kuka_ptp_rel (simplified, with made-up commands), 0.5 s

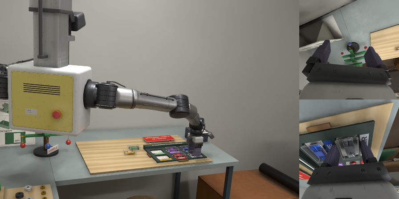R joints 76 59 -111 48 108 -60 -134, 520 -640 797, 0 0 -100, -87 -50 0, 59. L joints 86 43 -73 87 86 -105 44, 585 272 1085, 0 0 -100, 0 -100 0, 94. Torso joints 329. Base. Camera -1318 -595 1493, 97 12 -22, 14 -99 7

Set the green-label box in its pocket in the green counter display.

R: PTP_REL {A1 7.61, A2 3.40, A3 -4.60, A4 9.76, A5 -2.72, A6 -1.30, A7 6.57}
L: PTP_REL {A1 0.13, A2 0.05, A3 0.04, A4 0.00, A5 0.08, A6 -0.15, A7 -0.03}
SET_torso({t1 -1.4})
